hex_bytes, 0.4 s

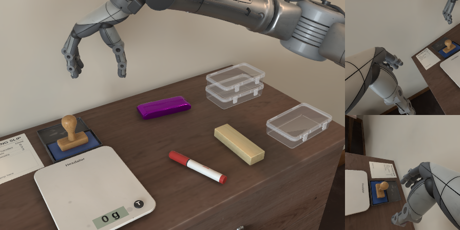R -156 338 684, -1 100 0, -99 -1 12, 79, tips 11 3 134, 25 98 135, 7 98 135, -11 99 132. L -330 247 381, 0 100 0, 54 0 -84, 104, tips 9 10 133, 25 -112 135, 6 -113 135, -11 -113 131. Camera 518, -1 55 84, 100 1 0

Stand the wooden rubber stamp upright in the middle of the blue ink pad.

7EE7EE7F28008008013CA8008008008008008008008008008008008007FC7FE802800800801000800800800800800800800800800800800800
